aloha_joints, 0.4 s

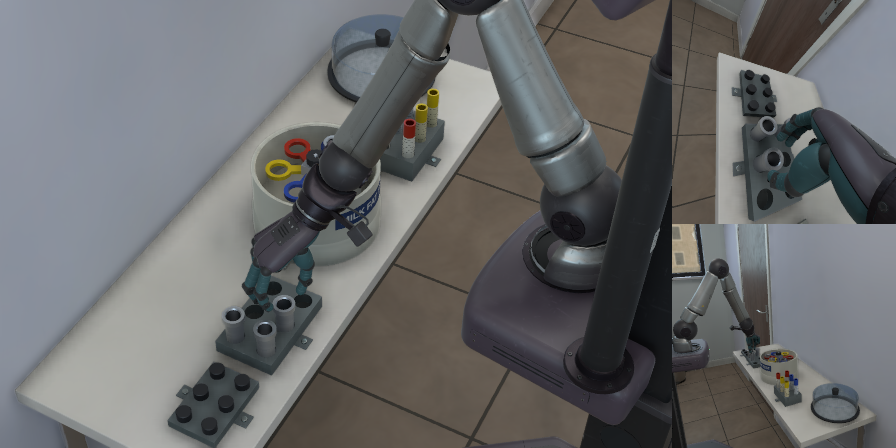R joints -5 34 15 122 -84 -18 41, 418 216 99, 0 0 -100, 45 89 0, 42, tips 15 18 124, 24 75 125, 7 75 125, -10 40 66, -21 39 60. Torso joints 716. Base. Camera -320 1060 1365, 43 -56 -71, -80 -60 0
[-0.088, 0.594, 0.270, 2.135, -1.472, -0.311, 0.717, 0.44, 0.015, 0.018, 0.124, 0.024, 0.075, 0.125, 0.007, 0.075, 0.125, -0.010, 0.040, 0.066, -0.021, 0.039, 0.060, 0.716, 0.000, 0.000, 0.000]

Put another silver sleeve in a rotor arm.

[-0.107, 0.654, 0.245, 2.128, -1.317, -0.325, 0.546, 0.34, 0.015, 0.023, 0.124, 0.023, 0.071, 0.125, 0.007, 0.070, 0.125, -0.010, 0.041, 0.066, -0.022, 0.039, 0.060, 0.716, 0.000, 0.000, 0.000]
